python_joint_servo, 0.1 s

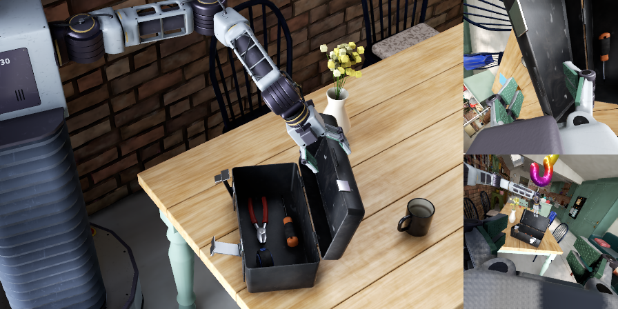R joints 27 23 -2 114 -73 82 -43, 508 -96 502, 1 100 -7, 100 0 3, 112. L joints 79 95 -81 92 59 -72 -12, 507 781 322, 26 52 -81, -19 -80 -57, 87. Torso joints 407. Camera 1695 104 1621, -68 23 -69, 34 94 -2
right.servo_j([0.470, 0.397, -0.036, 1.982, -1.268, 1.434, -0.753])
right.gripper.move(0.112)
left.servo_j([1.383, 1.653, -1.414, 1.609, 1.023, -1.250, -0.214])
left.gripper.move(0.087)
torso.move(0.407)

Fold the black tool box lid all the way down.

right.servo_j([0.469, 0.397, -0.034, 1.983, -1.267, 1.435, -0.754])
left.servo_j([1.365, 1.648, -1.428, 1.589, 1.013, -1.211, -0.208])
